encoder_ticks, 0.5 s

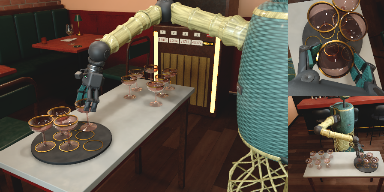R joints 106 45 66 108 87 57 30, 785 -138 144, 28 19 -94, 56 -83 0, 89. Torso joints 603. Base. Camera 464 916 621, 7 -92 -38, -100 -6 -2
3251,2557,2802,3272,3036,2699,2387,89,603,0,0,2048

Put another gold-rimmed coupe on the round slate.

3241,2521,2801,3254,3028,2688,2410,83,603,0,0,2048
